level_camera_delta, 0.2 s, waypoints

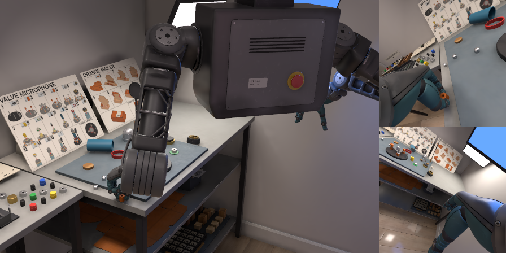R 493 570 1516, 0 100 0, -73 -1 68, 96, tips 15 -12 123, 21 106 124, 4 106 125, -13 107 122. L -204 721 1191, 0 100 -1, 97 0 -23, 6, tips 15 -31 125, 16 -60 126, 6 -44 74, -10 -40 66. Base. Camera 738, 1 37 93, 100 -3 0

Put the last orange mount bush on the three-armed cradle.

R500500500 L500497500500500500494t501488496i502511496m500500497r500500497
